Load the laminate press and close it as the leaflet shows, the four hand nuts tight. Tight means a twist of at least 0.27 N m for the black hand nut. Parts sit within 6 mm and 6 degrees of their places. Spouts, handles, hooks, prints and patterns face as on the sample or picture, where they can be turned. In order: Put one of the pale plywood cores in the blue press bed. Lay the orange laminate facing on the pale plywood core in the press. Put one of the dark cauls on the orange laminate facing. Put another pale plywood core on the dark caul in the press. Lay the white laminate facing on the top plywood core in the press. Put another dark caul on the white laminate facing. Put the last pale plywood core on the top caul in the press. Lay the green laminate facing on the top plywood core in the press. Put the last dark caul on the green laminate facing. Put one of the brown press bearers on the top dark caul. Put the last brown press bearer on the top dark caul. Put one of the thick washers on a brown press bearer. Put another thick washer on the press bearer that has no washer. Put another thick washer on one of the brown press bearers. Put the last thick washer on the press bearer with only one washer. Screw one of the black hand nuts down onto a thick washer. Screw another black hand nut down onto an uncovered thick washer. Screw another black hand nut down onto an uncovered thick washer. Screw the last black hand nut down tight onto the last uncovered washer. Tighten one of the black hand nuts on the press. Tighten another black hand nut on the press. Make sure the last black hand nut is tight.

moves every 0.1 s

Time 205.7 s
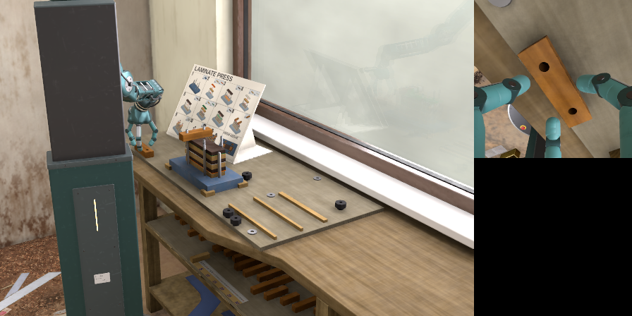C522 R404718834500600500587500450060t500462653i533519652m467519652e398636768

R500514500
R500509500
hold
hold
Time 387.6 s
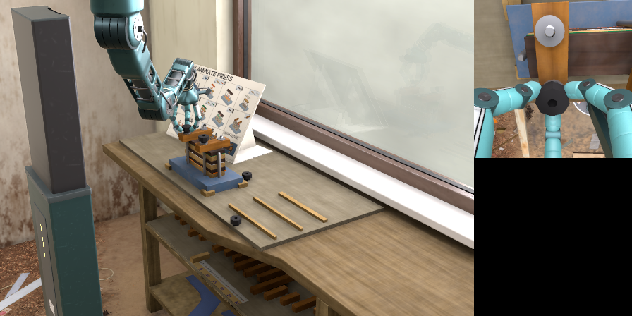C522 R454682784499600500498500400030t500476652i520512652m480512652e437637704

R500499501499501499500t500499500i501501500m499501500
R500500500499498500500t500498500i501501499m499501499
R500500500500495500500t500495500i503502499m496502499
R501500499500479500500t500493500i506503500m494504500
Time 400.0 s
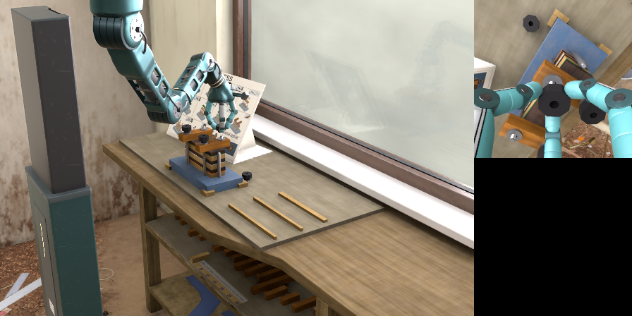C522 R486676767500600499418500442030t500478652i521512651m479512652e445638699

hold
hold
hold
R502503500501500501500
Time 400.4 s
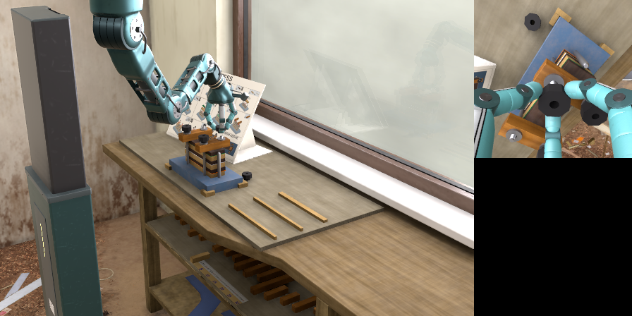C522 R485677767500600500419500442030t500478652i521512651m479512652e445638699

R502506500
R502508500
R501507500
R500507500
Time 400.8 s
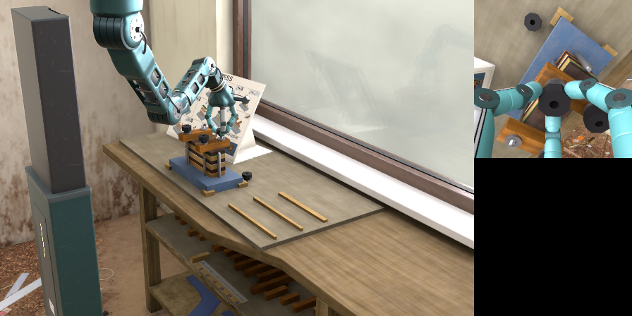C522 R486680767500600500419500442030t500478652i521512651m479512652e445639699

R500507500
R500506499
hold
hold
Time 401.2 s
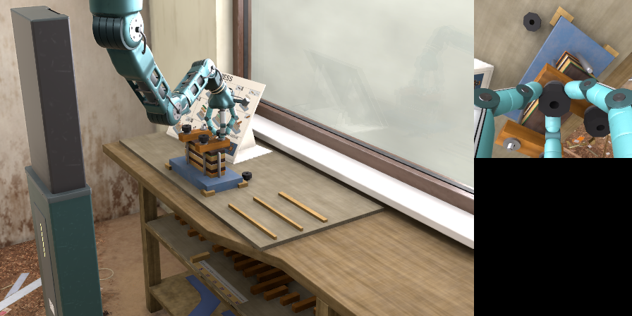C522 R486681767500600500419500442030t500478651i521512651m479512652e445639698

R500500500500507500500t500510496i487493495m515492493
R499498500500516500500t500511495i486493494m516491492
R499498500500531500500i486493494m517491492
R499499500500544500500i486493494
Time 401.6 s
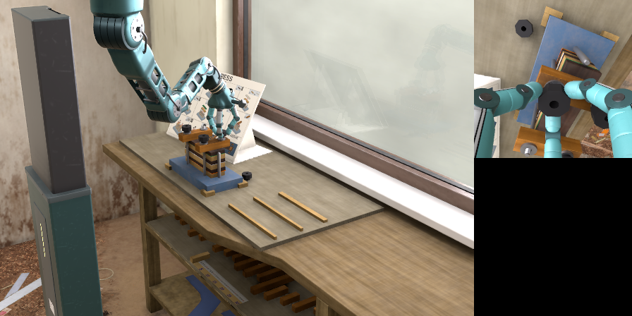C522 R486681767499600500404499471030t500478651i520512651m480512652e445637701

R499499500500550500500
R499498500499551500500
R499499501499552500500
R499499501500552500500
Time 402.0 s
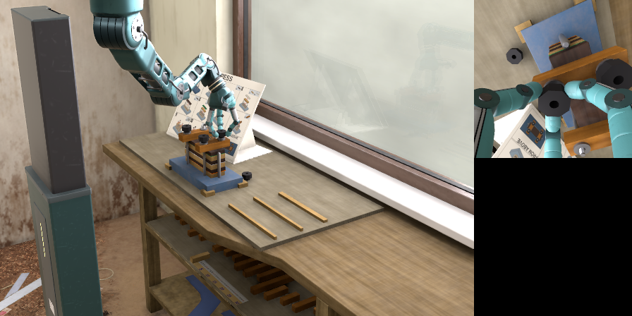C522 R486681767500600500410500544030t500477652i520512651m480512652e446628711

R499498501500549500500
R500498502499546501500t500510496i487493495m515492493
R500499502499533501500t500505498i494497498m507496497
R500499501500516500500t500499500i499500500m499500500
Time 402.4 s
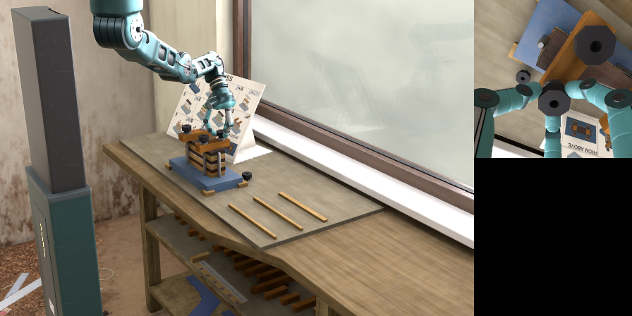C522 R486681766500600500447500585031t500477652i521512652m480512652e452612721

R500499502501492500500i501500500
R500499502501470500500t500499500i501501500m499501500
R499500501500456500500t500499500i501501500m498501500
R499500499500449500500i501500499
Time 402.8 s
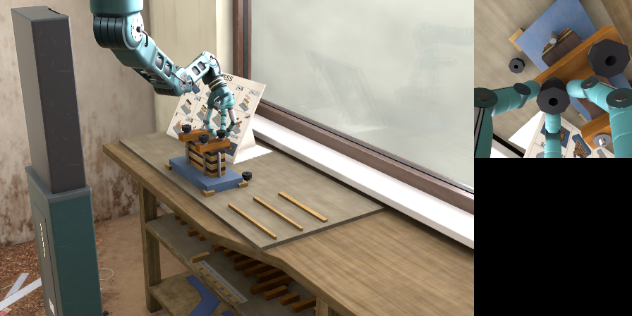C522 R485681767500600500415500553035t500475652i523513652m478513652e448621716

R500500499500446500500t500499499
R500500499500444500500
R500500499500443500500t500499501i501501501m502499501
R500501499501443500500t500498501i502501501m503498500
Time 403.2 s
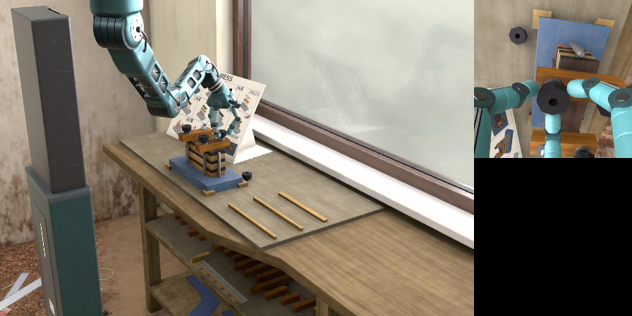C522 R485681767499600500403499474037t500473652i524514652m478513652e445635704

R500500500501451499500m504498500
R501500500501472499500m504497500
R501500499500498500500t500505498i495497498m504497498
R500501499499527501500t500510497i488493496m510494495
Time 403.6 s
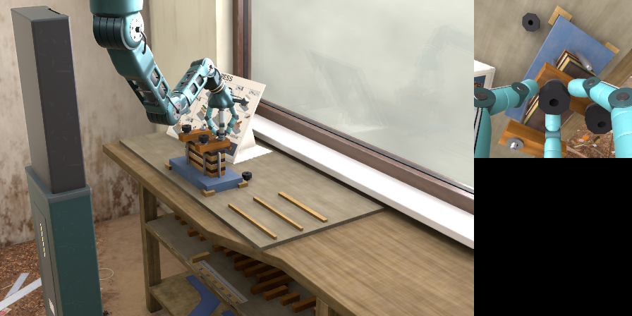C522 R485681767499600500414500449034t500474652i523513652m480512653e445639699

R500501499499547500500t500514495i483490493m516491491
R500500500500555500500i486492494
R500500500500556500500
R500500501499556500500
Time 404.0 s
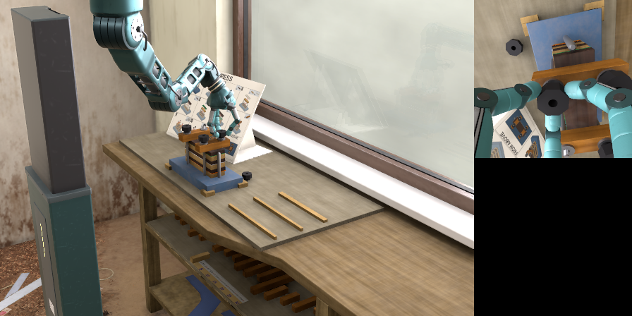C522 R485681767499600500403499526030t500476651i521512651m481511652e445631708

R500499501499555500500
R500499501500551500500
R501500501500547500500t500508497i490494496m512493495
R501499500500532500500t500503499i496498499m505497498
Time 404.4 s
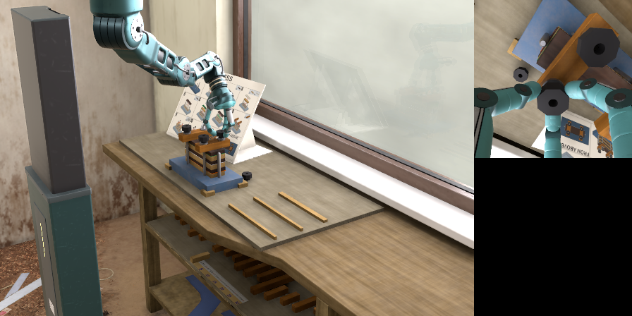C522 R486681767500600500444500583031t500476651i521512651m480511652e451615720

R500499500500512500500t500499500i501500500m499500500
R500500501500487500500
R500500500501467500500t500498500i501501500m499501500
R500500500501454500500
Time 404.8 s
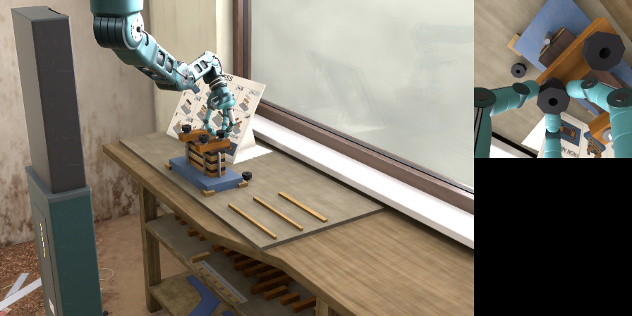C522 R486681767500600501424499565034t500474652i523513652m479512652e450618718

R500500499500448500500
R500500499500445500500t500501500
R500501499500444499500
R500501499500443499500t500503501i501501501m504498501
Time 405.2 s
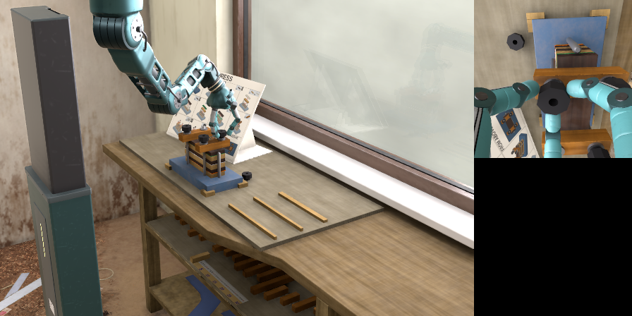C522 R485681767500600500400500491035t500474652i523513652m479512652e445633706

R500500499500443500500t500503501
R501499499501455500500t500504501m499500500
R501500500501477500500t500502499i498499499m504498498
R500501499500505500500t500506497i491495497m511494495
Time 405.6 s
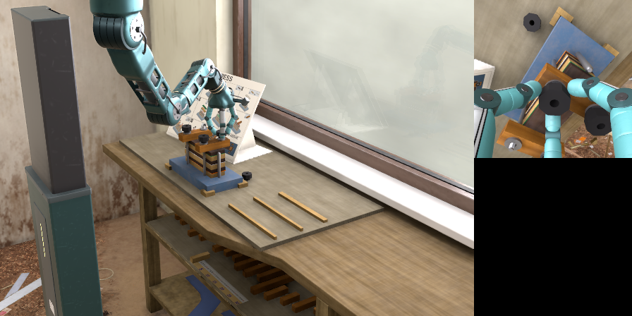C522 R486681767500600500417500444034t500476653i523513652m479512653e445639698

R499501499500532501500t500510495i485491494m518490492
R499500500499549500500t500508497i489494496m514492494
R499500500499555500500t500508497i491495496
R499500500500556500500t500509496i489494495m515492493
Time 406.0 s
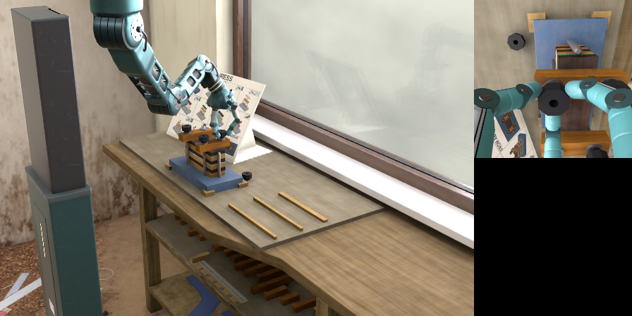C522 R486681767500600500400500509030t500477652i521512652m480511653e445633706

R500500500500555500500t500511495i488493494m516491491
R500499501499554500500t500512495i486492494m518490491
R500499501499551501500i486492493
R500499501500545501500t500509497i489494496m514492494
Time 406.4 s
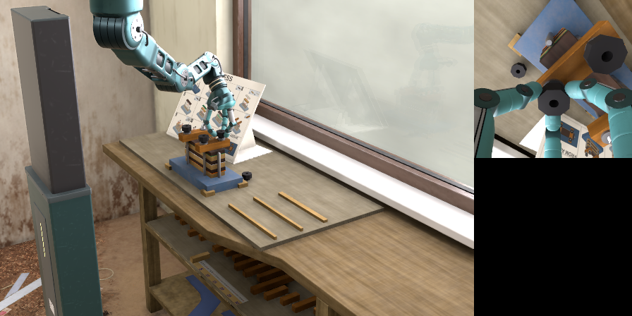C522 R486681767500600500434500575030t500477652i521512652m480511652e449619717

R500499501500529500500t500503499i496498499m505497498
R500499501500509500500t500499500i501500500m499500500
R500500501500485500500t500499500m499501500
R500500501500465500500t500498500i501501500m498501500
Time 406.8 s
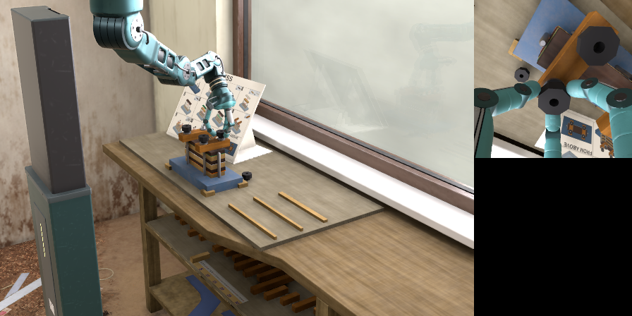C522 R486681767500600500435500576034t500475652i523513652m479512653e451614720

R499500501500453500500t500498500i502501500m498501500
R499500500500448500500
R499500499500445500500
R500500498500443500500i500500499m499501500
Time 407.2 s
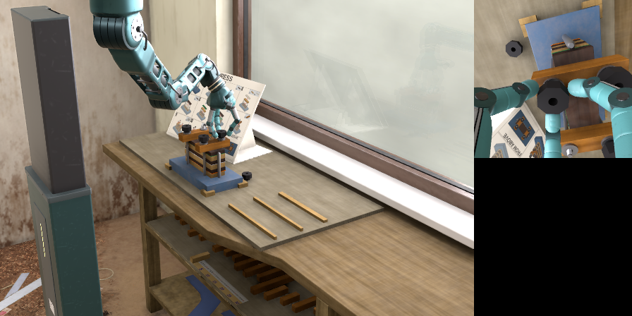C522 R485681767499600500400499509038t500473652i524514652m477513653e445630709

R501500499500443500500i496498500m505497499
R501500499500443500500
R500500500501456499500m505497500
R501500500501478499500t500502499i499499499m502499499
